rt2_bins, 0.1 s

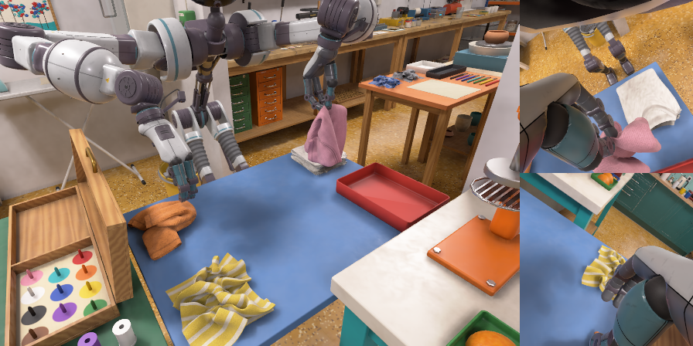R 740 -431 156, -1 0 -100, 100 0 -1, 50, tips 21 23 153, 29 93 155, 6 94 154. L 740 47 259, 37 0 -93, 93 11 36, 0, tips 23 -54 151, 33 -71 154, 6 -67 153. Base. Camera 1411 -623 585, -73 46 -51, 55 83 -5

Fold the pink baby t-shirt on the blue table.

0 128 128 128 128 128 128 148 128 128 128 128 128 128 128 128 128 127 138 127 129 126 124 255 128 128 128 128 128 128 128 128 128 128 128 128
